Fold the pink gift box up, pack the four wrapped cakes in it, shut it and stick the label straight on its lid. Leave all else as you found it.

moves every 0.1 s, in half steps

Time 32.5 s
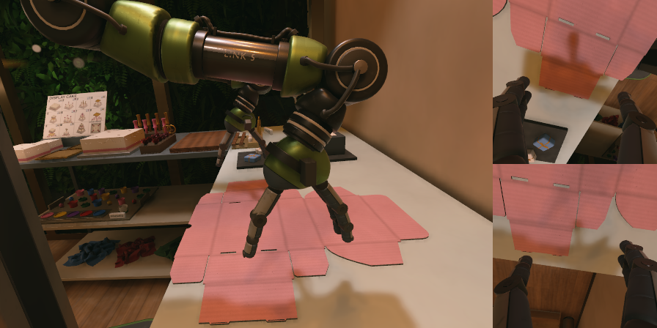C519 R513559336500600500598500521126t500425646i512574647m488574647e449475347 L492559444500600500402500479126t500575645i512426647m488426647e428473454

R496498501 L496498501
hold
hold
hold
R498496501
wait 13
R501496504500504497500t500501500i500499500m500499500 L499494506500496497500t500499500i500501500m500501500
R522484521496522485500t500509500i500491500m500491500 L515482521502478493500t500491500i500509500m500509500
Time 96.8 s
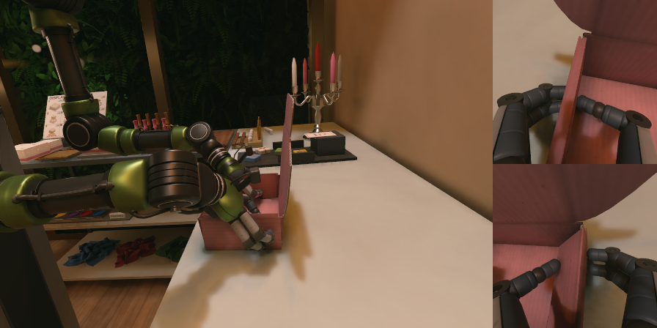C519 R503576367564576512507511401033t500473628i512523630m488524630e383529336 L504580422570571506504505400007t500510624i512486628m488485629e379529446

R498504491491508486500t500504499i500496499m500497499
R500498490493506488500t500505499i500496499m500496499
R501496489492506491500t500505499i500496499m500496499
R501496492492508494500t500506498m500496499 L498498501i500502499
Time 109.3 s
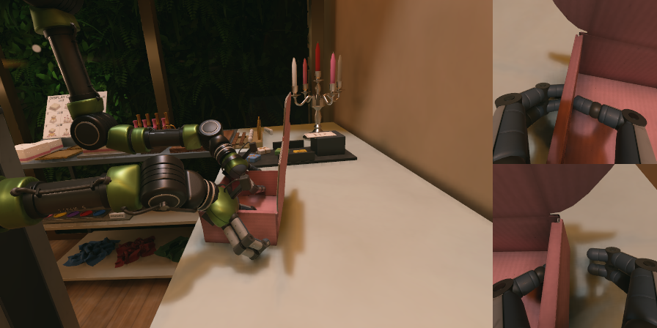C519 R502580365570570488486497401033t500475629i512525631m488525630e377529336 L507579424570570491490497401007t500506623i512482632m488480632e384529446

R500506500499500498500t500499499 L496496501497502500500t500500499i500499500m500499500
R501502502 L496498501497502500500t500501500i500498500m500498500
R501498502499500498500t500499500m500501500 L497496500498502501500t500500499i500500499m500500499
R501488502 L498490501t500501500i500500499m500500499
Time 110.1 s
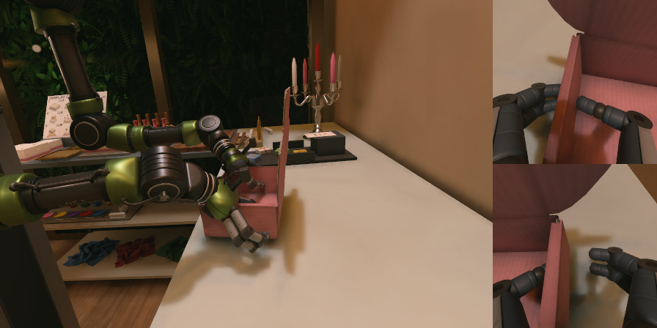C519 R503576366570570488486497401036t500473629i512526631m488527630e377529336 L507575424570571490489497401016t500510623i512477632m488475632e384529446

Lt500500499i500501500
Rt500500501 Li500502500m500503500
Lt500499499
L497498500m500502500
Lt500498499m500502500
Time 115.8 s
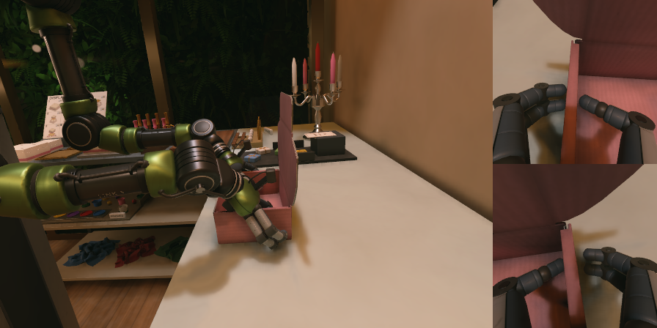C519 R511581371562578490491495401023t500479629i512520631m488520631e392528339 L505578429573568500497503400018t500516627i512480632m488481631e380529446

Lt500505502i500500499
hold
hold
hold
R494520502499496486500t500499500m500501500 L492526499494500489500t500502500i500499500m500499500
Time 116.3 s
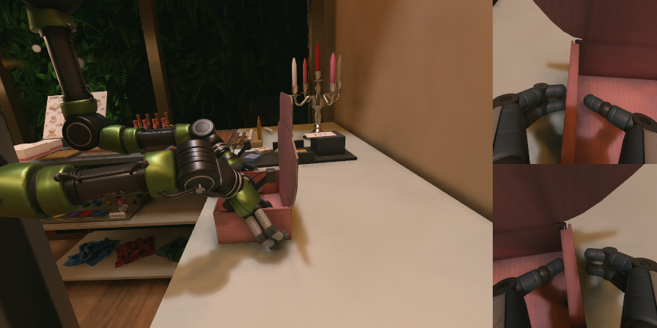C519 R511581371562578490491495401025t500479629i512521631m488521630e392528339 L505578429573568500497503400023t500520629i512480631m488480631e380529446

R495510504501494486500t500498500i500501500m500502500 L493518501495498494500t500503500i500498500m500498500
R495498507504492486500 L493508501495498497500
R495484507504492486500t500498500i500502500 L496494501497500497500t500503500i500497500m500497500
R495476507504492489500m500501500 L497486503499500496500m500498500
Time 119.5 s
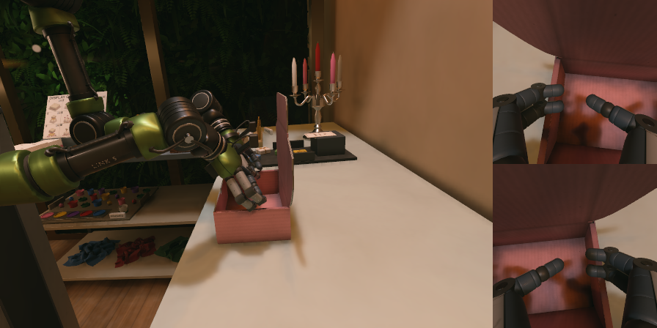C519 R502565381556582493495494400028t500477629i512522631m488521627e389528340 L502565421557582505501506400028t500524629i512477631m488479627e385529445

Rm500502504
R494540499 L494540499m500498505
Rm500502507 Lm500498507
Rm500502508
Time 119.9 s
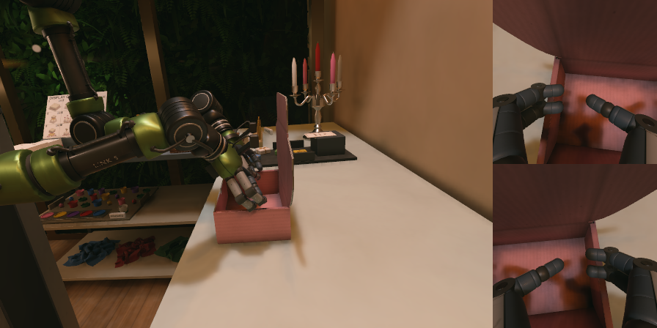C519 R502565381556582491495493400028t500477629i512522631m488522626e389528340 L502565421557582507501508400028t500524629i512477631m488478626e386529445

Rm500502509 Lm500498508
Rm500503509 Lm500497509
R496536498m500503509 L496534501m500497509
R497528500m500503509 L496526501m500497509
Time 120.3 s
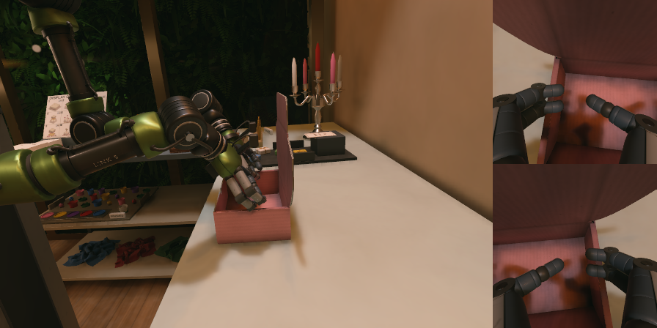C519 R501565381556582491495492400028t500477629i512522631m488521629e390528340 L502565421557582507500508400028t500524629i512477631m488478629e386529445

R497518500m500504509 L497514503m500497509
R497504500 L497502503m500496508
R499490498 L497486503
R499474498 L500468503
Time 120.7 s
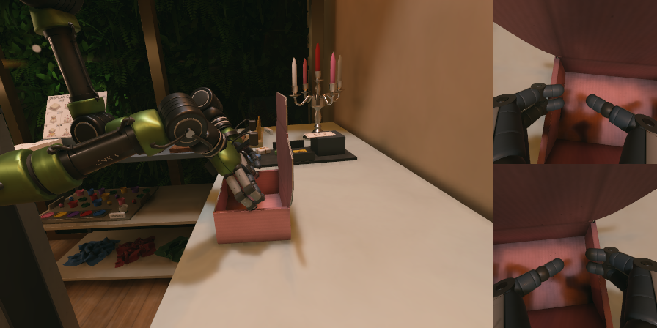C519 R501564381554583492495494400028t500477629i512522631m488523635e389528340 L501564421556583506501506400029t500524629i512477631m488478635e386529445

R500460497m500503502 L501454504
R497448497505500496500m500501499 L499446506m500499498
R488444489506498495500t500501499i500499499m500510501 L495450519t500498499i500501499m500490501
R477446472511494494500t500498500i500501500m500509497 L497456544t500501500i500499500m500491497
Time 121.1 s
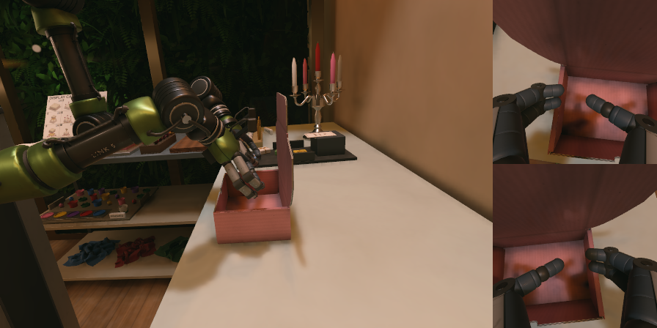C519 R501556380556583495496497400031t500477629i512522631m488529637e389528340 L502555423556583504501505400031t500523629i512478630m488471636e386529445

R465450451516488492500t500496500i500504500m500500495 L502460578t500504500i500496500m500500495
R454454429522482489500m500496494 L506464611500500497500m500504494
R446458415525480487500t500493500i500507500m500499496 L507466641t500508500i500492500m500500496
R441460409529478484500i500506500 L508468667502500496500i500494500
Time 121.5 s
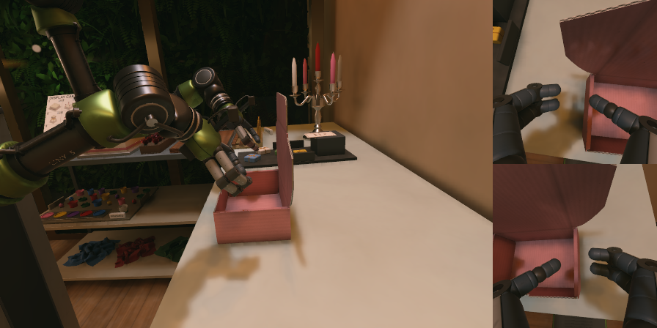C519 R494548369561579511506509401039t500471629i512527631m488528631e380529336 L503549442557582504501504400040t500529629i512472631m488471631e388529447

R441464412527478486500t500492502i500508502m500506502 L509470687502500496500t500507503i500492503m500494503
R447470422524480485500t500494504i500507504m500506504 L510470701503500495500t500507506i500493506m500493506
R460480442517484489500m500505504 L509474707t500507508i500493508m500493508
R478490467511492494500 L511476709503500497500t500509512i500495510m500495510
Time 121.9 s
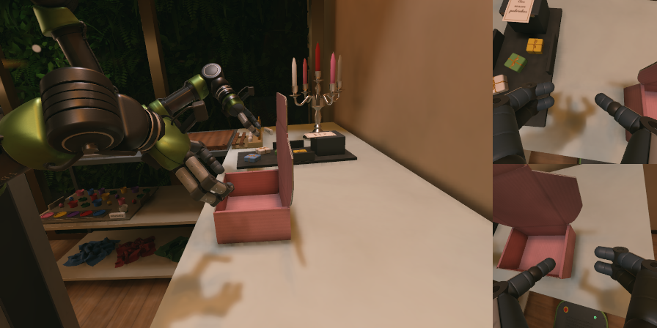C519 R485543357564571528518522404053t500464633i512535634m488535634e370529336 L505545475560580504500505400058t500538636i512463638m488463637e396527454

Rt500499501 L511480703503500497500t500507509i500493509m500494509
L510482691503500497500t500512507i500492506m500492506
L507486673503500497500t500506503i500493504m500493504
L504488650503500497500t500512502i500487502m500487502
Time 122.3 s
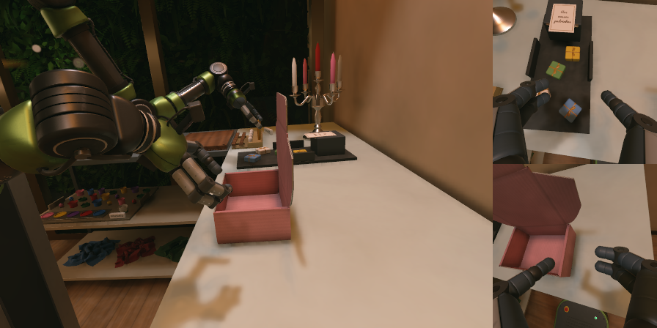C519 R485543356564571529518523404054t500464633i512535635m488535635e370529337 L507542507561579504500506400078t500549645i512454646m488454646e407522468

L502492610t500511501i500487501m500486501
L500494562
L499496524502498499500
Li500498500m500498500
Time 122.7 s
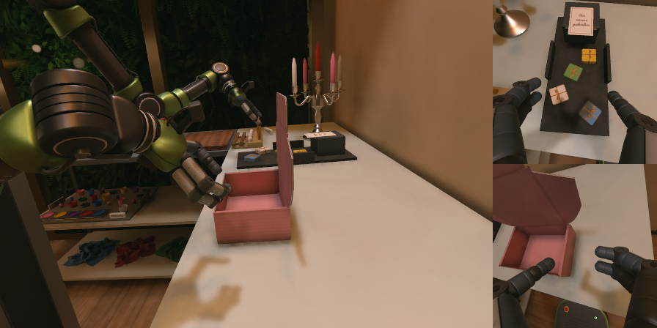C519 R485543356564571529518523404054t500464633i512535635m488535635e370529337 L507541518562579505500506400100t500559646i512442646m488442646e411518476

hold
hold
hold
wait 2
R497502497 L499498496
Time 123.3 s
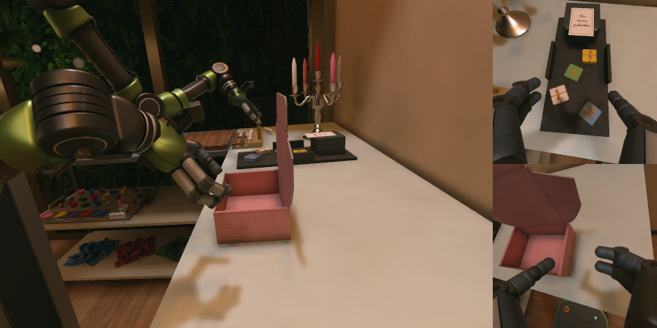C519 R485543356564571529518523404054t500464633i512535635m488535635e370529337 L507541518562579506500507400101t500559646i512442646m488441646e411518476

hold
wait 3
Lt500501500i500499500
Lt500505501i500495501m500496501
Lt500510501i500490501m500490501
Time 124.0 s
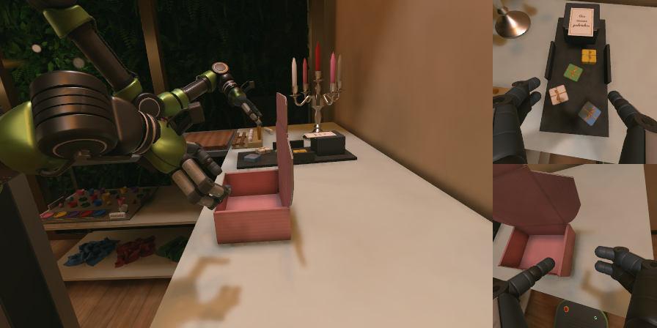C519 R485543356564571529518523404054t500464633i512535635m488535635e370529337 L507541518562579506500507400103t500561646i512440647m488440646e411518476

Lt500512500i500488500m500489500
Lt500511499i500490499m500489499
hold
Li500497500m500496500
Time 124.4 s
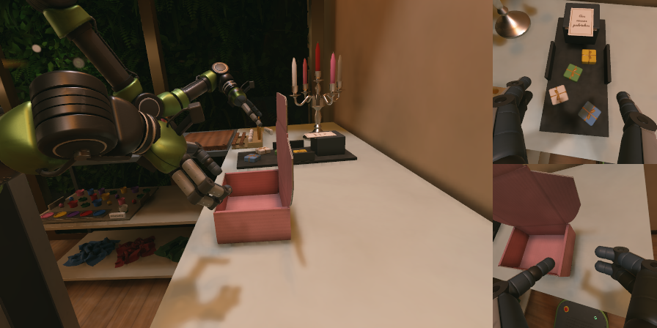C519 R485543356564571529518523404054t500464633i512535635m488535635e370529337 L507541518562579506500507400126t500575645i512427646m488427646e411518476

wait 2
Rt500498502i500502502m500502502
Rt500489508i500510508m500510508 Lm500501500
Rt500475512i500524512m500524512
Rt500467510i500532510m500533510
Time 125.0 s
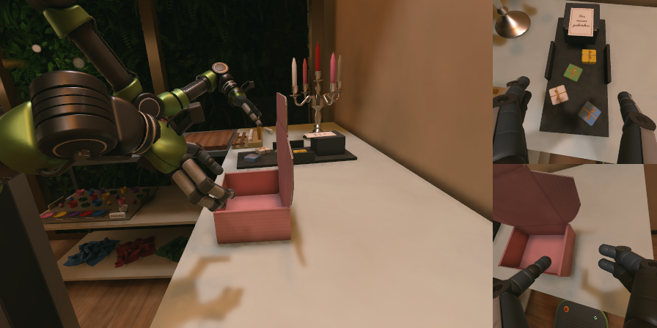C519 R485543356564571529518523404077t500452641i512546643m488546643e370529337 L507541518562579506500507400126t500575645i512426647m488426647e411518476

Rt500473504i500528504m500528504
hold
Rt500494499
Rt500498500i500501500
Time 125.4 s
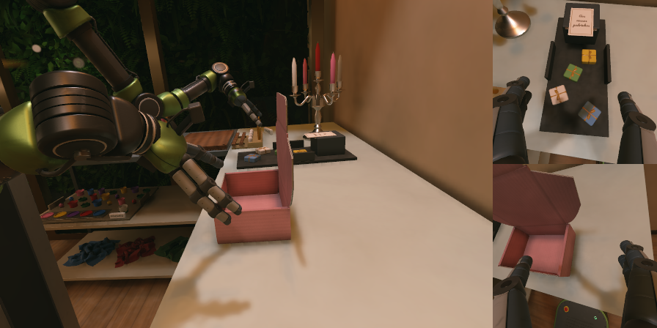C519 R485543356564571529518523404126t500425645i512574647m488574646e370529337 L507541518562579506500507400126t500575645i512426647m488426647e411518476

hold
R499494498 L499494498
R499480498e503484500 L499480498e501482502
R499464498e503466500 L499462498e501464502
R499452498e502450499 L496450498e500450500
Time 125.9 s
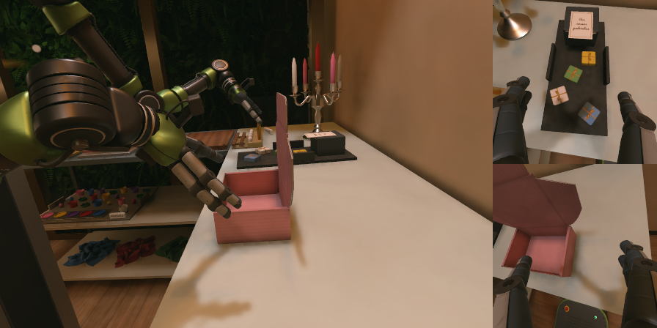C519 R485539356564571529518523404126t500425645i512574647m488574646e370527337 L507538518562579506500507400126t500575645i512426647m488426647e411516476

R496452498e500450500 L496452498e500450500
R496464498e500462500 L496464498e500462500
hold
hold
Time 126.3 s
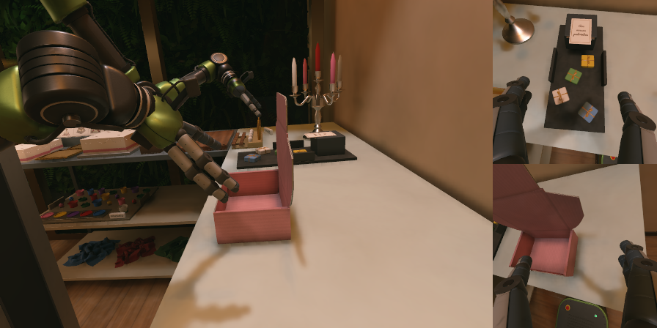C519 R485534356564571529518523404126t500425645i512574647m488574646e370520337 L507532518562579506500507400126t500575645i512426647m488426647e411509476

hold
hold
hold
hold
B499503498
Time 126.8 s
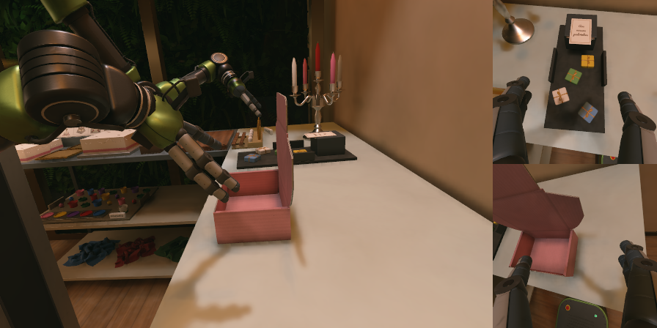C519 R485534356564571529518523404126t500425645i512574647m488574646e370520337 L507532518562579506500507400126t500575645i512426647m488426647e411509476

B497513492
B495528482
B493541474
B492548470
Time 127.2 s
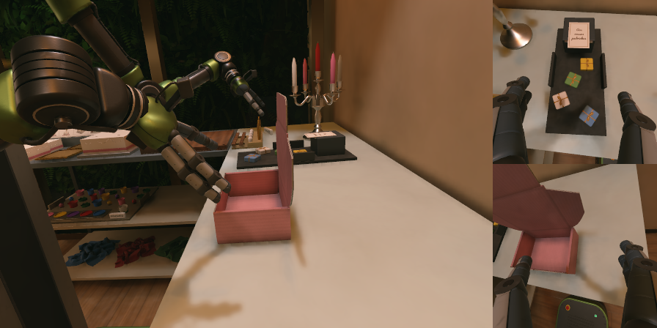C519 R482534358565571527514524404126t500425645i512574647m488574646e365520346 L511531519562578503496508400126t500575645i512426647m488426647e413509484

B491547471
B493540475
B495527483
B498512492
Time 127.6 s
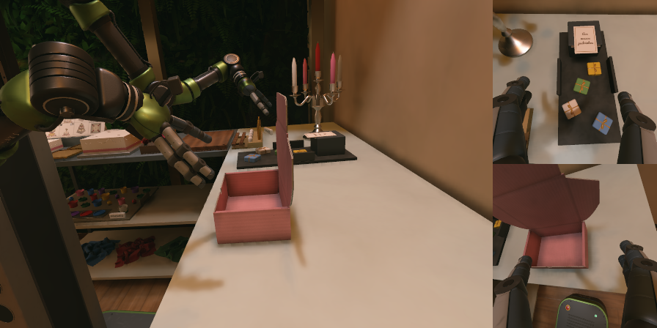C519 R476534370567571521507522403126t500425645i512574647m488574646e360520363 L518533529562579498488506401126t500575645i512426647m488426647e417509497

hold
hold
hold
L496500508
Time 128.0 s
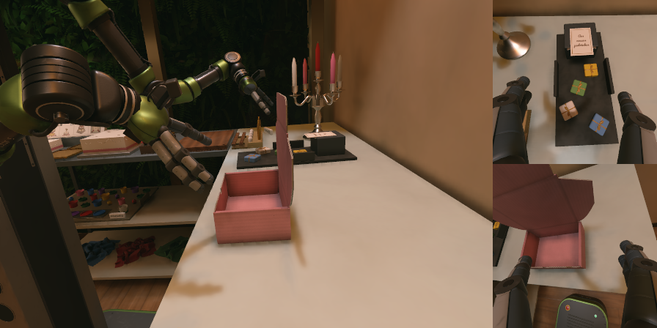C519 R476534367567571521506523403126t500425645i512574647m488574646e360520363 L518532525562579498488507401126t500575645i512426647m488426647e418509496

hold
hold
hold
hold
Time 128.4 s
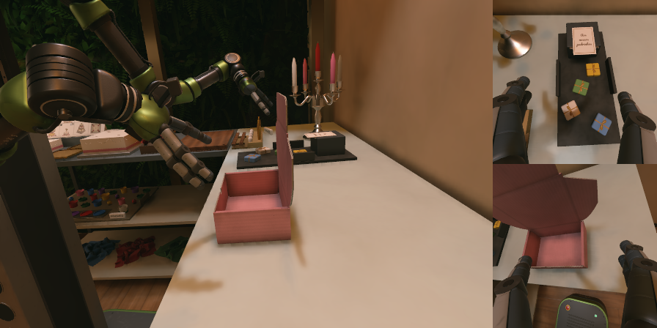C519 R476534369567571521506523403126t500425645i512574647m488574646e360520364 L518532527562579498488507401126t500575645i512426647m488426647e418509497

hold
hold
hold
hold
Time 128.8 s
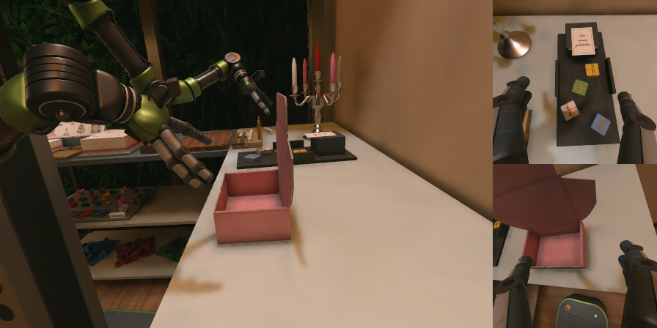C519 R476534368567571521506523403126t500425645i512574647m488574646e360520364 L518532526562579498488507401126t500575645i512426647m488426647e418509497

L512514490497480503500t500495500i500504500m500504500
L529530476494458508500t500490500i500509500m500509500
L550550457487430513500t500488500i500511500m500512500
L563562448486412514500t500498500i500501500m500501500
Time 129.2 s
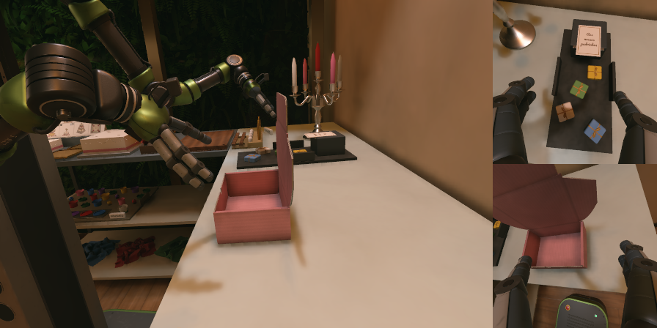C519 R476534369567571521506523403126t500425645i512574647m488574646e360520364 L522537524558581507507503400114t500566646i512434647m488435647e417510493

L563560448486412514500t500495501i500504501m500504501
L556554454488422510500t500496500i500506500m500504500
L548546461489432509500t500490500i500510500m500511500
L548546463489434509500t500490499i500509499m500510499
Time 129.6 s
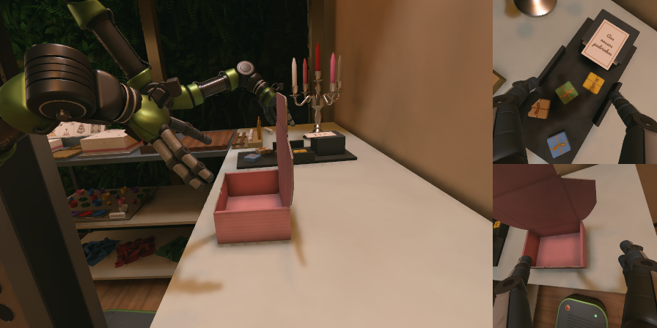C519 R476534368567571521506523403126t500425645i512574647m488574646e360520364 L532547517543587525552499415102t500560646i512441647m488441647e419511486

L557556459487422513500t500490499i500509499m500510499
L567564453486412514500t500499500i500500499m500501500
L567560453486414514500t500495500i500504500m500504500
L558550457488428510500t500495500i500506500m500505500
